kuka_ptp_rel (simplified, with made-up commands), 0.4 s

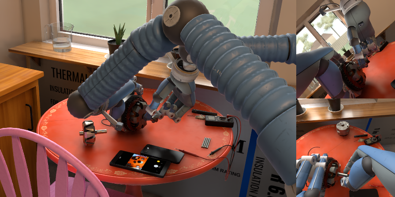R joints 99 -14 79 52 -97 -76 144, 792 269 86, 18 58 -79, 41 -78 -48, 6, tips 27 52 198, 29 98 200, 10 70 119, -19 65 107. L joints 117 7 -27 80 -66 77 35, 865 343 89, 52 -37 -77, -47 63 -62, 126, tips 25 -4 198, 36 -162 199, 6 -150 199, -22 -149 193. Torso joints 87. Camera -304 768 671, 84 -37 -39, -38 -92 5

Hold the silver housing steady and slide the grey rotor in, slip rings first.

R: GRIP(0.6)
R: SET_thumb({thumb_x 0.3, thumb_y 2.6, thumb_z 0.1})
R: SET_index({index_x 0.5, index_y 0.1, index_z 0.2})
L: GRIP(110.9)
